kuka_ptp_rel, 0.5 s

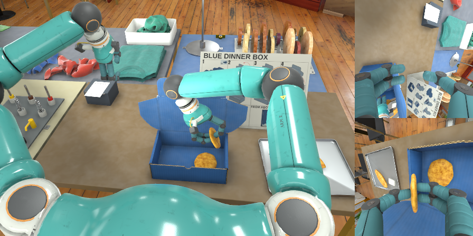R joints 117 34 -95 87 98 -103 -15, 477 -109 133, -2 -51 -86, 2 86 -51, 7, tips 0 -12 128, 12 12 130, -12 12 130. L joints 114 70 -65 96 89 -90 -129, 574 210 340, 45 -3 -89, 89 -3 45, 32, tips 0 25 129, 12 -24 131, -12 -24 130. Torso joints 450. Base. Camera -196 -77 805, 75 10 -65, 9 -99 -5

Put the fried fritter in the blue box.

R: PTP_REL {A1 -5.88, A2 -6.45, A3 -1.53, A4 -6.27, A5 -4.31, A6 3.76, A7 0.47}
R: GRIP(0.0)
L: PTP_REL {A1 -0.04, A2 0.09, A3 0.02, A4 0.02, A5 0.02, A6 0.04, A7 -0.06}
L: GRIP(32.3)
